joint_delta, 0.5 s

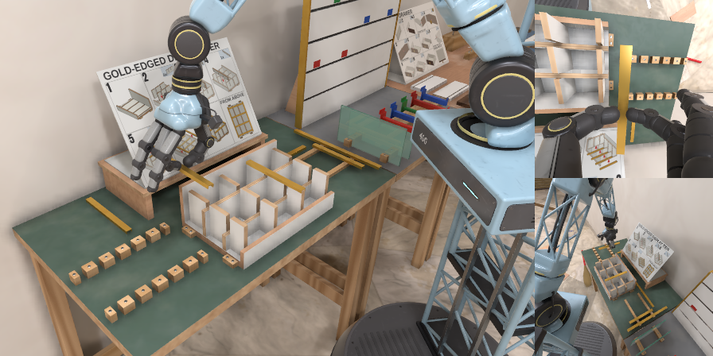R joints 30 35 23 109 -13 33 -39, 707 -106 213, 12 8 -99, 78 60 15, 8, tips 0 -18 158, 30 95 176, 0 13 160, -30 95 176. Torso joints 586. Base. Camera 674 797 768, -15 -82 -55, -99 16 3

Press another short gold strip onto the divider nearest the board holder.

R494492483626491382511492t500507496i500501500m500491495r500500500 B500500500
